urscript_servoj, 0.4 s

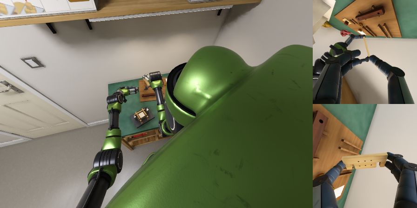R joints 40 7 108 -3 -96 -30, 534 -554 1000, 79 -29 -54, 58 5 82, 91, tips 0 -54 145, 12 54 146, -12 54 146. L joints -45 36 58 14 -33 -108, 544 -411 1038, -12 -92 -38, 96 -2 -27, 21, tips 0 20 146, 12 -18 147, -12 -18 147. Torso joints 690. Base. Head -54 57. Camera 75 -59 1681, 32 -43 -84, -81 -59 0
servoj([0.6937, 0.1301, 1.8922, -0.0447, -1.6701, -0.5179]) # right
rq_move(71) # right
set_thumb([0.000, -0.054, 0.145]) # right
set_index([0.012, 0.054, 0.146]) # right
set_middle([-0.012, 0.054, 0.146]) # right
servoj([-0.7881, 0.6345, 1.0184, 0.2487, -0.5765, -1.8916]) # left
rq_move(213) # left
set_thumb([0.000, 0.020, 0.146]) # left
set_index([0.012, -0.018, 0.147]) # left
set_middle([-0.012, -0.018, 0.147]) # left
set_torso([0.690])
set_base([0.000, 0.000, 0.0000])
set_head([-0.9362, 1.0026])

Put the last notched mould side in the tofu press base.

servoj([0.6373, -0.0647, 2.0860, 0.2903, -1.5784, -0.0899]) # right
rq_move(101) # right
set_thumb([0.000, -0.042, 0.146]) # right
set_index([0.012, 0.044, 0.147]) # right
set_middle([-0.012, 0.045, 0.148]) # right
servoj([-0.7900, 0.6346, 1.0007, 0.2577, -0.5419, -1.8830]) # left
set_middle([-0.012, -0.018, 0.146]) # left
set_base([0.000, 0.000, -0.0002])
